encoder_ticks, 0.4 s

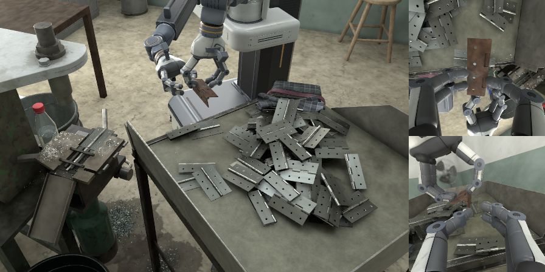R joints -49 80 233 100 -43 -7, 462 563 143, -3 100 -2, 99 3 -12, 15, tips 0 -17 145, 12 16 147, -12 16 146. L joints 52 105 145 6 -96 132, 430 613 166, 18 5 -98, 98 4 18, 28, tips 0 23 130, 12 -21 132, -12 -22 132. Torso joints 412. Camera 778 1414 731, -31 -70 -65, -91 40 0
1486,2958,233,3182,1559,1967,15,0,-17,145,12,16,147,-12,16,146,2640,3241,145,2121,951,3546,28,0,23,130,12,-21,132,-12,-22,132,412

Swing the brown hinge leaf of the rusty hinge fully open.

1481,2960,222,3182,1566,1971,20,0,-19,145,12,18,147,-12,18,146,2641,3242,145,2122,949,3545,13,0,4,117,12,-5,124,-12,-5,123,412
